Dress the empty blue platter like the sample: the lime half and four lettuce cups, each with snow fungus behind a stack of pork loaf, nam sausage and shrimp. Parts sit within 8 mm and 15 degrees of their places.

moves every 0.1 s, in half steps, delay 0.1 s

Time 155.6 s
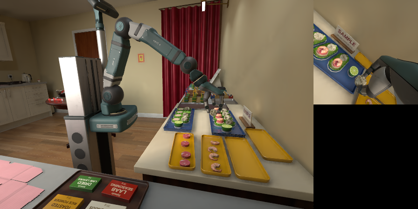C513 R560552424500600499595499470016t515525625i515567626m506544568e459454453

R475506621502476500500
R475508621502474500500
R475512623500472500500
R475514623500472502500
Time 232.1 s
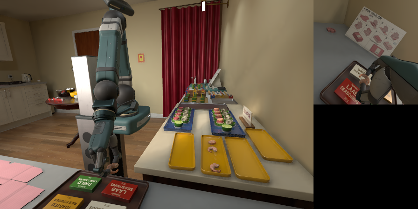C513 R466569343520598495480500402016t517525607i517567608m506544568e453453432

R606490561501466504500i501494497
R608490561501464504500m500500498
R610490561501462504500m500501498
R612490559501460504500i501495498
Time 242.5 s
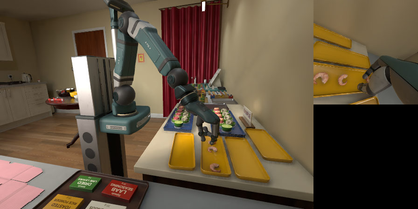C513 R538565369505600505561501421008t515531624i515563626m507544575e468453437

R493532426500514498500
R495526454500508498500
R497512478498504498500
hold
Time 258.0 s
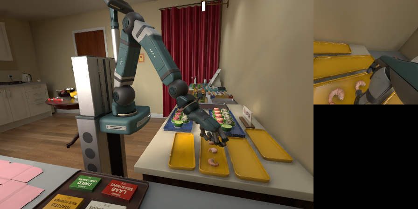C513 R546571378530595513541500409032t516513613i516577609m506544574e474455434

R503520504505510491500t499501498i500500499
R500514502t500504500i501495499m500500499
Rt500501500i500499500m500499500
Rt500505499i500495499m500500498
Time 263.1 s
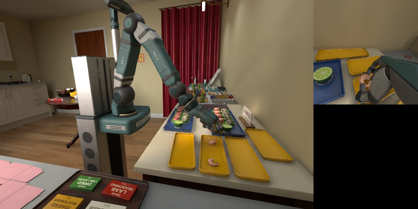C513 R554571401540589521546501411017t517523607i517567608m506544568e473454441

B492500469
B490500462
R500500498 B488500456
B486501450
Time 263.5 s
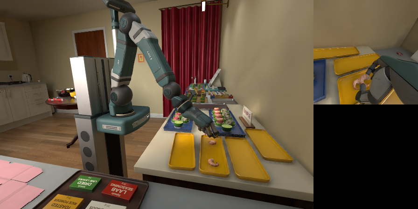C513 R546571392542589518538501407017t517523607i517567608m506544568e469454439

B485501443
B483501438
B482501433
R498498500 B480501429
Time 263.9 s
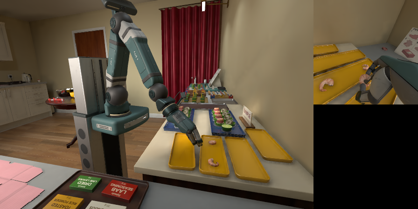C513 R527571377544589511522501402017t517523607i517567608m506544568e460454437

B479502423
R498500498 B478502420
B478502417
B477502416
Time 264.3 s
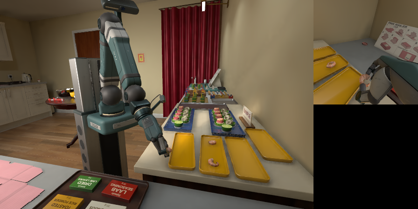C513 R499571363545589500500501400017t517523607i517567608m506544568e447454436

B477502413
B476502412
B476502411
B475502411
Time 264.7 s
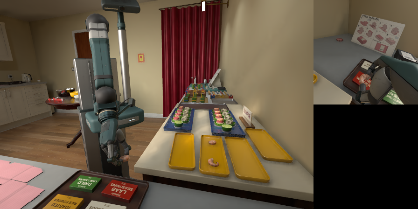C513 R465571355544589489475501403017t517523607i517567608m506544568e432454438

B476502411
B476502412
B477502413
B477502416
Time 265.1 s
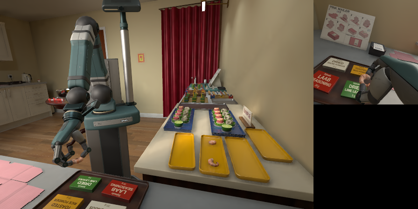C513 R424571356539589477449501414017t517523607i517567608m506544568e415454446

B478502420
B479502424
B480502427
B481502432
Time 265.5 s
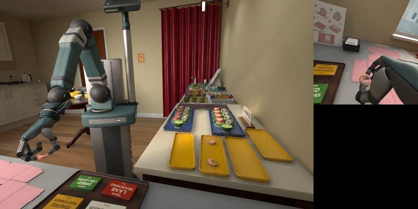C513 R397571364534589470433500426017t517523607i517567608m506544568e407454453

B483502437
R500500500 B485502443
B486502448
R500500500 B488501455
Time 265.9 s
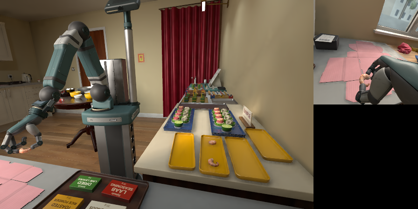C513 R372571376527589464420501440017t517523607i517567608m506544568e399454463

B489501462
B491501468
R500500500 B493501474
B496501482
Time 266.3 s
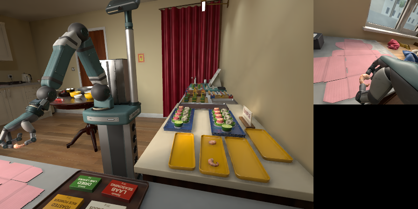C513 R362571384524589462415500448017t517523607i517567608m506544568e397454467

R502500498 B498501489
B498501495
B495501497
B490501497
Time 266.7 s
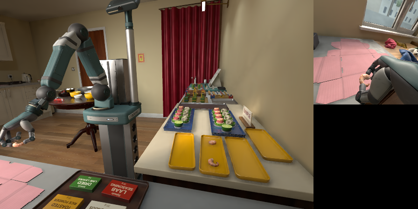C513 R360571386523589461414501450017t517523607i517567608m506544568e396454469

B483501497
B475501498
B468501498
B463501498
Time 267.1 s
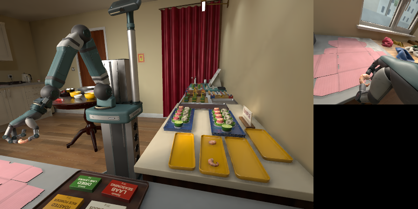C513 R359571395522589461412501452017t517523607i517567608m506544568e397454476

B457500497
B452500497
B446500495
B441500492
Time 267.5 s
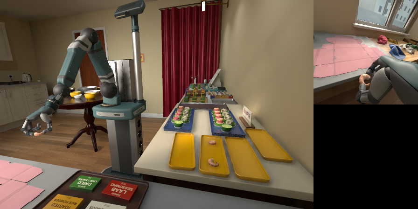C513 R361571414521589460411501454017t517523607i517567608m506544568e401454493

B437500490
B433500489
B430500487
B427500486
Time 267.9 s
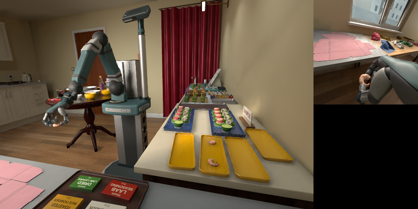C513 R366571441520589459410501457017t517523607i517567608m506544568e408454517

B426500484
B424500484
B422500483
B422501482
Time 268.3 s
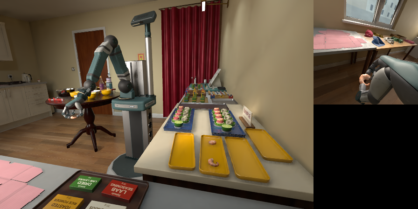C513 R372571472518589458408501461017t517523607i517567608m506544568e417454546

B422501481
B424501482
B425501483
B427501483
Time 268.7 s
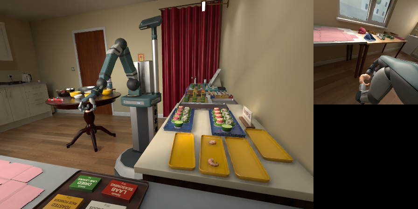C513 R379571505516589457406501466017t517523607i517567608m506544568e428454577

B429501484
B433501485
B436501485
B440500486
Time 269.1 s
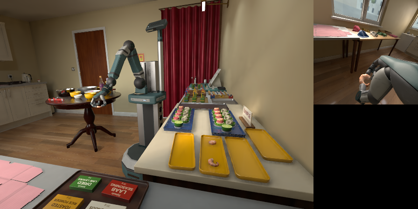C513 R388571537514589457404501471017t517523607i517567608m506544568e442454610

B445500488
B450500488
B456500488
B461500490
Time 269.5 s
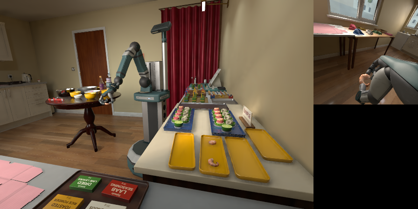C513 R394571556512589456404501474017t517523607i517567608m506544568e449454625

B468500492
B474500493
B481500495
B487500496
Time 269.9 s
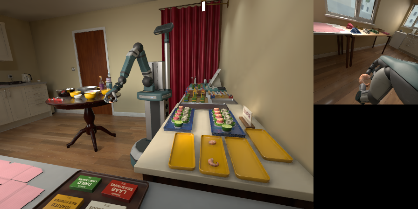C513 R398571569511589456403500476017t517523607i517567608m506544568e456454638

B494500498
hold
hold
hold
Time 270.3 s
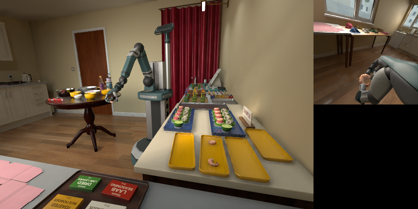C513 R399571571511589456403501476017t517523607i517567608m506544568e457454641

hold
R516496486500496500500
R536494467498490500500
R557490447498484500500
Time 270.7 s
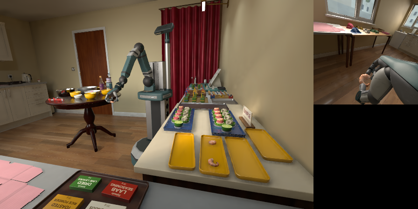C513 R401570569512589456403501474017t517523607i517567608m506544568e457454641

R570488437498480498500
R578488428498476498500i500498500
R584488423496476499500t500502498i500497499
R587488421496476499500m500500499
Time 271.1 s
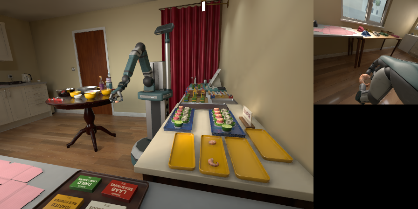C513 R415568557519588457408500460017t517523607i517568608m506544568e461454639

R587488421495476497500t501504498i501495498m500500498
R587488421495476497500t500504498m500500497
R589488420495478497500i501495499
R589490420495478497500m500501498
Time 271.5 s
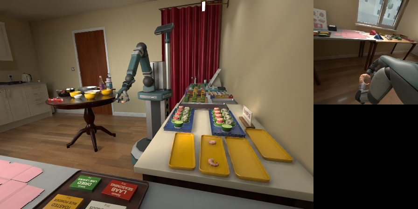C513 R432565541527587458416500446017t518524607i517568608m506544566e464454634

R589492420498478498500
R589494420498480498500
R589494420495480497500
R590496422495482497500
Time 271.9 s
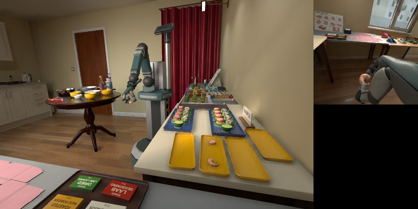C513 R452564524535586462426501433017t518525606i517568608m506545564e467457625

R590496422495482497500
R588496423497484496500
R588498423497484496500
R588500423495486497500
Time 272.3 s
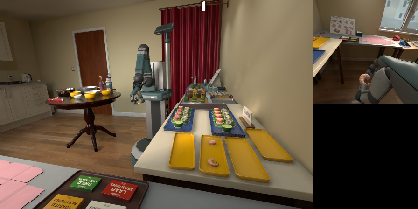C513 R469563508541584465434501425017t518525606i517568608m506545564e471462616

R586502423495486497500
R586502423497486496500
R586504423497488496500
R586506423495488497500
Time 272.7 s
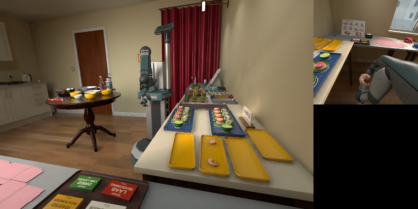C513 R485563495545583468441501419017t518525606i517568608m506545564e474467608

R584506425495488497500
R584506425497490496500
R584506425497490496500
R580508426497492496500
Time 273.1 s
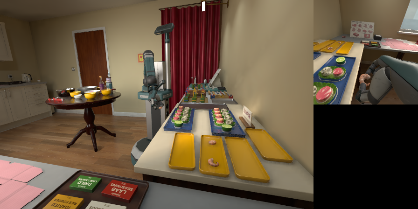C513 R502565480549582470447501415017t518525606i517568608m506545564e480476597

R577508430495492497500
R568512438495494497500
R557516447497494496500
R543522459
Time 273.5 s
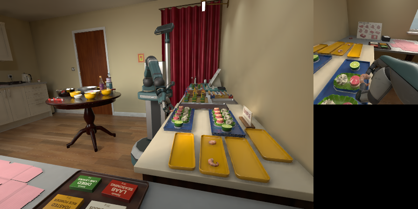C513 R519567465553580472452501412017t518525606i517568608m506545564e488492586

R528526472498498498500
R516526484t500502499
R507522493t499501499i500496498m500499502
hold
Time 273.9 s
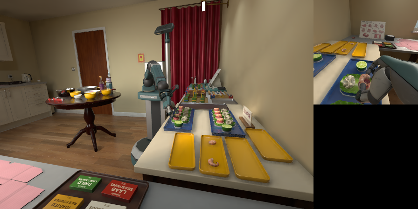C513 R523572461554579472453500411017t518524607i517568608m506545564e490498583

R500504500t500501499m500499503
R500500500500500500500
hold
hold
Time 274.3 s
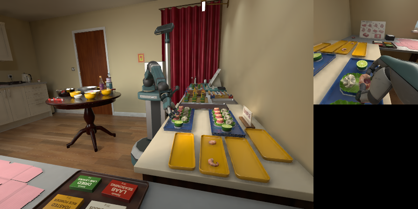C513 R523573461554579472453500411017t518524607i517568608m506544567e490499582

Rt500501500i500499500
R500498500t500499500i500501500m500500499
Rt499496500i499503500
R500494500t499494501i499505500
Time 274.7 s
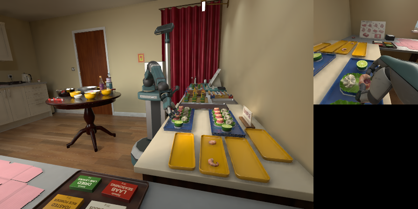C513 R523573461554579472453500411018t518523607i517569608m506544567e490499583

R500486502t498495500i499506500m500500503
R500474502t499498500m500500506
R500456500t500500499m500500506
R500442498t500501499m500500504
